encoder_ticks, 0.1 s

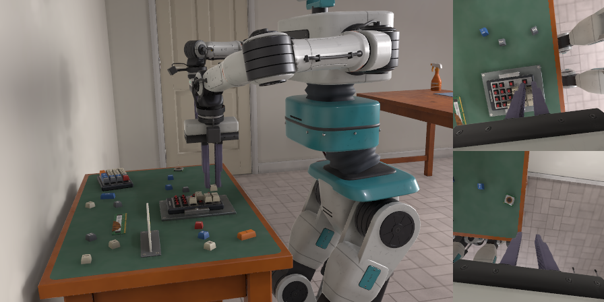R joints 101 91 -99 123 -89 92 -143, 327 -411 912, 0 0 -100, -9 -100 0, 33. L joints 90 27 -102 111 87 -71 -9, 381 35 840, -1 -14 -99, -100 6 0, 16. Torso joints 336. Base. Camera 607 1160 1181, -22 -95 -22, -97 24 -4
3196,3088,925,3448,1037,3097,417,33,3069,2352,890,3308,3039,1243,1944,16,336,0,0,2048

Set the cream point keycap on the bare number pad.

3196,3088,925,3448,1037,3097,417,33,3061,2348,885,3304,3028,1249,1947,14,336,0,0,2048
